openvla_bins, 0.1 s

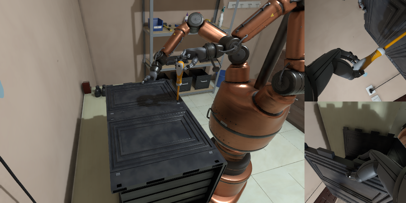R -54 -91 953, -51 51 -70, 0 81 59, 18, tips 13 18 104, 18 49 106, 3 49 106, -10 49 103. L 115 -139 657, -64 68 -36, 74 44 -51, 23, tips 13 -20 105, 20 -55 105, 5 -56 105, -8 -36 47. Camera 788, 1 -81 -59

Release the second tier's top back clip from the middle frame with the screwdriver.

128 128 128 128 128 128 0 130 147 118 128 117 122 129 122 125 128 126 127 128 128 128 128 128 128 26 128 128 128 128 128 128 128 128 128 128 128 128
